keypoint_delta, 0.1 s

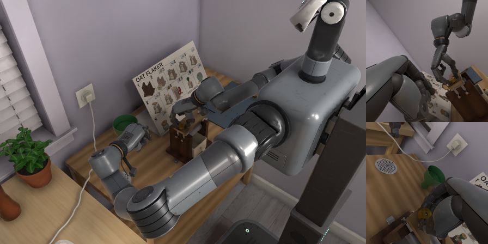R -4 900 915, 1 100 0, -96 1 27, 18, tips 17 29 123, 25 65 124, 6 63 124, -14 43 56. L -127 845 792, 33 74 58, -36 67 -65, 0, tips 23 -44 80, 24 -48 124, 6 -44 75, -13 -40 67. Base. Camera 1090, 0 69 72, 100 0 0

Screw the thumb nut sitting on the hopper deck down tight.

R498500499479500495519500506t504522492i499489496m500491497r500500500 L499500500t500499500i500501500m500501500r500501499 B500500500
